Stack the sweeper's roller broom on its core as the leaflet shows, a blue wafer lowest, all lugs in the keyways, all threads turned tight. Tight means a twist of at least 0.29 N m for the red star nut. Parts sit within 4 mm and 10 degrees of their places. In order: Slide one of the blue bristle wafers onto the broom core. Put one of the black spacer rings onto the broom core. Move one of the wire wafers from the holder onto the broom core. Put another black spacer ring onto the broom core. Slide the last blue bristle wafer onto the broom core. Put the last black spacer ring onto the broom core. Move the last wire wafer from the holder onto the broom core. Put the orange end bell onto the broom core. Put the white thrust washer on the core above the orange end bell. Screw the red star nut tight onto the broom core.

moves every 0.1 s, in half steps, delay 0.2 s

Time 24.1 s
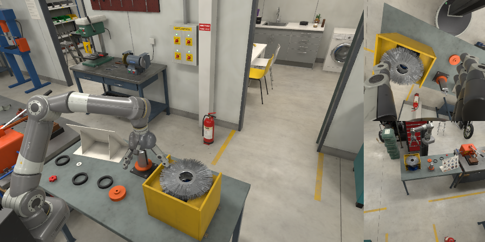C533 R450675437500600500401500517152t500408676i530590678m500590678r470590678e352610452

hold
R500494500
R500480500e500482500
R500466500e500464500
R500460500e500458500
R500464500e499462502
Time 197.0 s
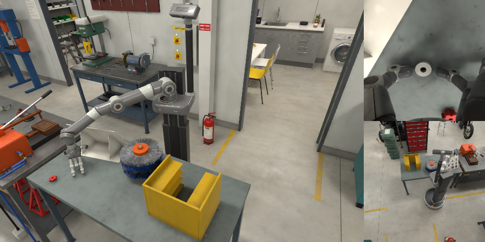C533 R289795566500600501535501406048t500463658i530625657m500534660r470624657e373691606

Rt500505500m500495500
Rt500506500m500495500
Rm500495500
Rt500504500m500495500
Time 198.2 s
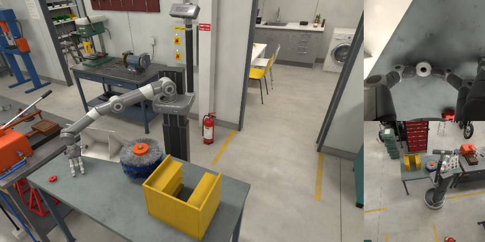C533 R289795566500600501535501406029t500471658i530617663m500524660r470617664e373691606

R505466498i500492505r500492505
R512456495500498500500i500493505r500493504
R526446488500496500500
R545442482500494500500i500495503r500495503
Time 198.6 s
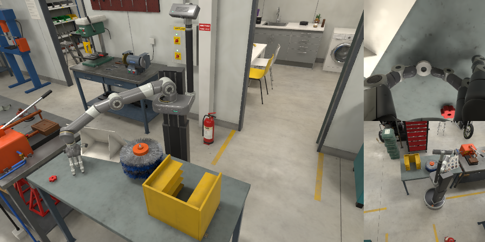C533 R291788565500600501536501407029t500472658i530607670m500524660r470607670e372680605

R565440476500492500500i500499500r500495503
R580440472501492498500
R587440471501492498500i500499500
R589444472501492498500i500497501
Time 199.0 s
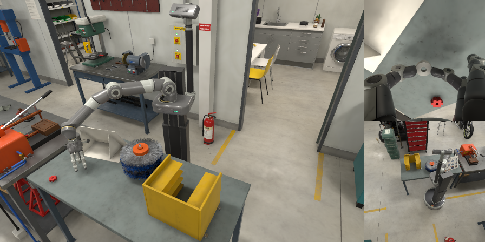C533 R302777561499600500540501408028t500472658i530604672m500524660r470602673e377654604

R592446476501490498500i500496502
R594446477501490498500
R593446479501492498500
R595448479501492498500
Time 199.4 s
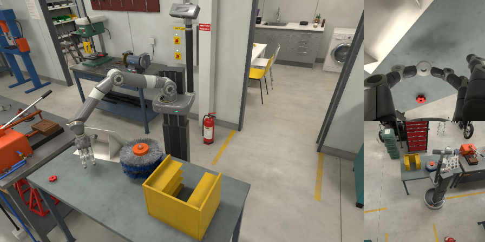C533 R324763555499600500547501412028t500472658i530601673m500524660r470601674e387633603

R596450480502492496500
R596450482502492496500
R595452484501490498500
R596454485501490498500
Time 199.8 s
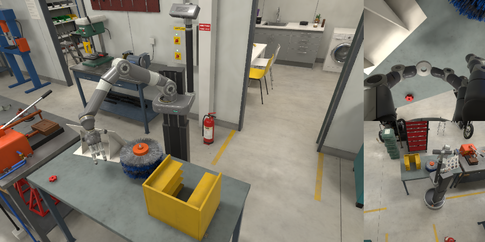C533 R343753551499600500552500414028t500472658i530600674m500524660r470601674e400618603

R598454486501492498500
R600456487501490498500
R601458489501490498500
R600460491501490498500
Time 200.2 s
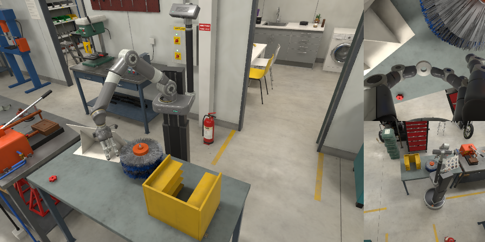C533 R365742548499600500558500418028t500472658i530600674m500524660r470601674e414605606

R602462492501488498500
R601466494501488498500
R603474499501486498500
R604480502503484499500
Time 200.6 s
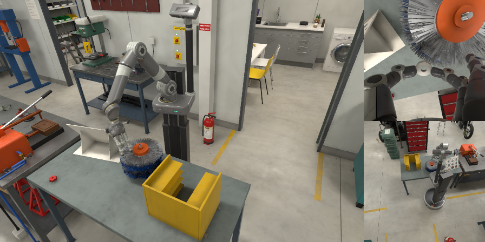C533 R388734547499600499565500424028t500472658i530600674m500524660r470601674e427596611

R593490505503484499500
R578500509501484498500
R554506508501488498500
R530506506501492498500
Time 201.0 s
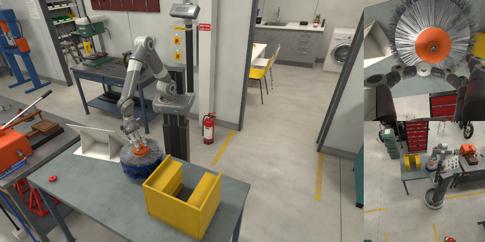C533 R410730548499600500574501432028t500472658i530600674m500524660r470601674e436592614

R512504503
hold
R500500500
hold
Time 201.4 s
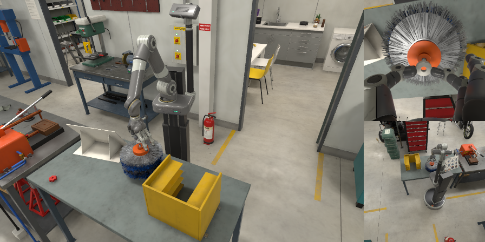C533 R416731549499600500577501436028t500472658i530600674m500524660r470601674e438591615

hold
hold
R500504500
R499510502498498499500
R499516502
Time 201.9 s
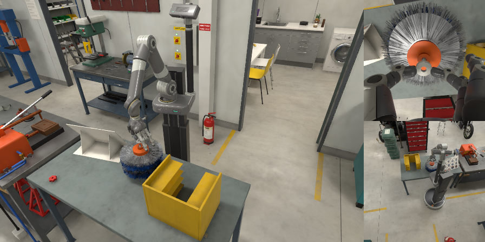C533 R416731549500600500577501436028t500472658i530600674m500524660r470601674e437591614

R499520502
R502522501
R500520500
R500518500
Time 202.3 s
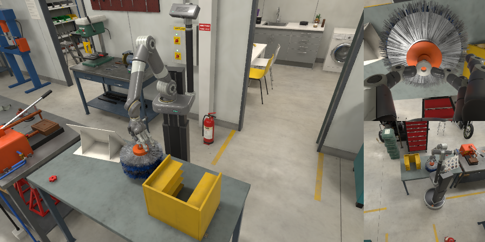C533 R416735550500600500577500437028t500472658i530600674m500524660r470601674e436593612

R500518500
R500516500
R500514500
R500510500
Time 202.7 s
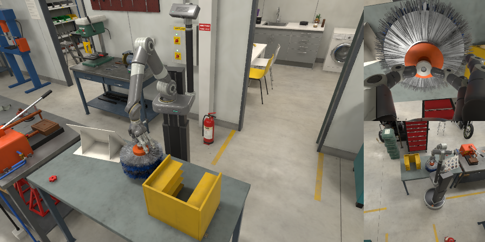C533 R416740549500600500577500437028t500472658i530600674m500524660r470601674e434594610

R500506500
hold
hold
R500500500
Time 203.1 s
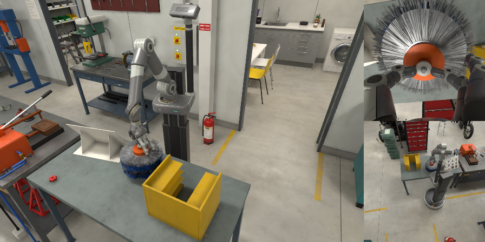C533 R416742549500600500577500437028t500472658i530600674m500524660r470601674e433595608

hold
Rt500502499m500496499
Rt500501500m500499500
Rt500499500m500501500
Rt500497500m500502500
Rt500496500m500504500
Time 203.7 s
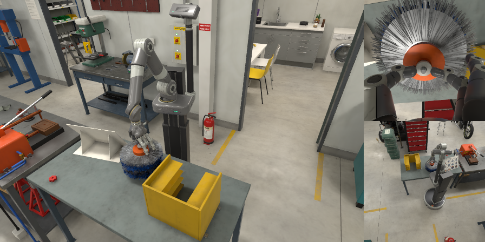C533 R416742549500600500577500437029t500471658i530600674m500524661r470601674e433595608

Rt500494500i500511494m500509500r500511493
Ri500516490r500516490
Ri500516489r500516489
Ri500514490r500514490
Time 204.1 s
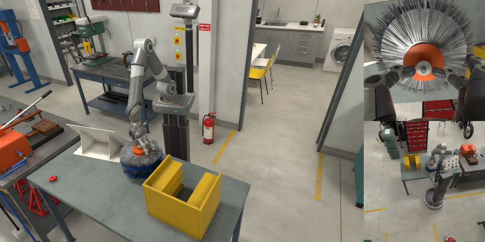C533 R416742549500600500577500437039t500467658i530606671m500529661r470605671e433595608

Ri500510492r500509492
Rr500506495
R500492500r500502498
R500484500i500502499
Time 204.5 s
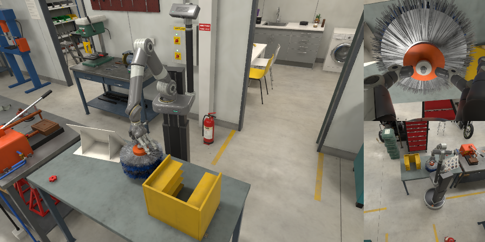C533 R416742549500600500577500437045t500465658i530623658m500533661r470621660e433595608

R500476500r500505496
R499472502m500499500
R500474500r500503497
R500482500r500501499
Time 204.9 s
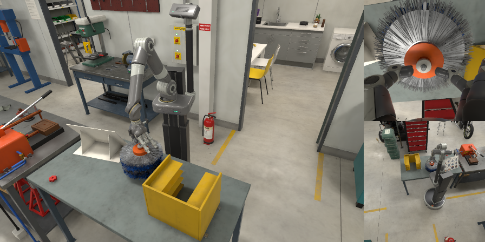C533 R416737550500600499577500437045t500465658i530624658m500533661r470624658e435593612

R500490500
hold
hold
hold
